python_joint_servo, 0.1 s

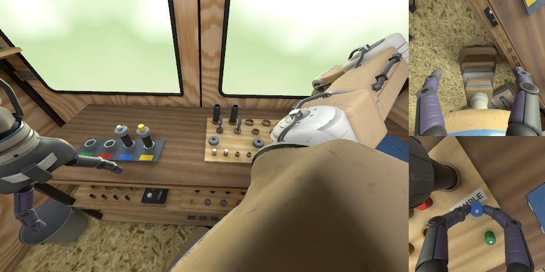R joints 46 112 -101 64 -38 28 -119, 3 -803 44, -1 -15 -99, -100 4 0, 17, tips 0 -17 145, 0 16 146. L joints 135 -11 -107 81 -71 45 -86, 347 -2 253, 0 0 -100, 0 -100 0, 126, tips 0 75 146, 0 -74 147. Torso joints 430. Base. Head -52 45. Camera 76 -69 541, 43 -55 -71, -79 -62 0
right.servo_j([0.807, 1.947, -1.763, 1.109, -0.663, 0.497, -2.073])
right.gripper.move(0.017)
right.move_thumb(0.000, -0.017, 0.145)
right.move_index(0.000, 0.016, 0.146)
left.servo_j([2.351, -0.198, -1.864, 1.411, -1.236, 0.783, -1.505])
left.gripper.move(0.126)
left.move_thumb(0.000, 0.075, 0.146)
left.move_index(0.000, -0.074, 0.147)
torso.move(0.430)
base.move(0.000, 0.000, 0.000)
head.move(-0.907, 0.786)

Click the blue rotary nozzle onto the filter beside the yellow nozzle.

right.servo_j([0.796, 2.059, -1.593, 1.325, -0.788, 0.392, -2.121])
right.gripper.move(0.002)
right.move_thumb(0.000, 0.007, 0.134)
right.move_index(0.000, -0.020, 0.125)
left.servo_j([2.352, -0.197, -1.864, 1.411, -1.236, 0.784, -1.506])
